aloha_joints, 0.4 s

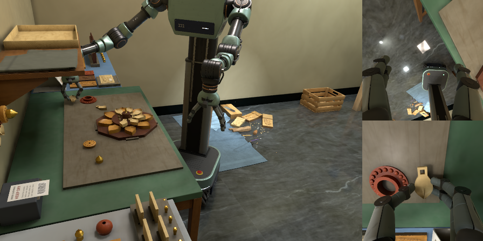R joints 22 41 52 38 -82 25, 466 -596 49, 0 0 -100, 66 -75 0, 30, tips 0 -23 145, 12 24 147, -12 24 147. L joints 51 0 48 0 -98 90, 656 236 161, 0 0 -100, 0 -100 0, 126, tips 0 75 145, 12 -74 147, -12 -74 147. Torso joints 773. Base. Camera 1688 456 720, -84 -27 -47, -33 94 5
[0.882, -0.001, 0.833, -0.001, -1.713, 1.572, 1.00, 0.000, 0.075, 0.145, 0.012, -0.074, 0.147, -0.012, -0.074, 0.147, 0.386, 0.722, 0.909, 0.661, -1.436, 0.429, 0.24, 0.000, -0.023, 0.145, 0.012, 0.024, 0.147, -0.012, 0.024, 0.147, 0.773, 0.000, 0.000, 0.000]

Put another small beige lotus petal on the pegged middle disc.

[0.882, -0.001, 0.832, -0.001, -1.713, 1.572, 1.00, 0.000, 0.075, 0.145, 0.012, -0.074, 0.147, -0.012, -0.074, 0.147, 0.368, 0.566, 1.152, 0.518, -1.576, 0.287, 0.12, 0.000, -0.007, 0.140, 0.012, 0.010, 0.143, -0.012, 0.011, 0.143, 0.773, 0.000, 0.000, 0.000]
